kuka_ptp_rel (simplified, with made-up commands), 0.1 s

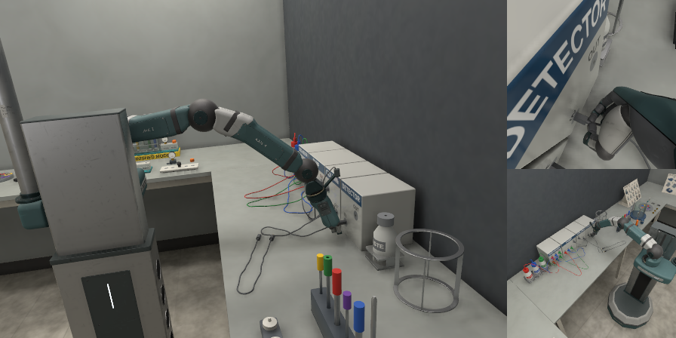R joints 102 72 57 30 95, -56 -723 34, 52 -44 -73, -81 1 -59, 0, tips 15 39 105, 19 52 107, 6 45 63. Torso joints 690. Base. Camera -1070 -322 588, 95 -13 -30, -16 -98 -8

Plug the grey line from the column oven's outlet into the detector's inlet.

PTP_REL {A1 0.25, A2 -1.20, A3 2.09, A4 -0.97, A5 -0.11}
SET_thumb({thumb_x -0.9, thumb_y -9.0, thumb_z 3.0})
SET_index({index_x -2.0, index_y 11.0, index_z 3.5})
SET_middle({middle_x 0.0, middle_y -1.0, middle_z 3.2})
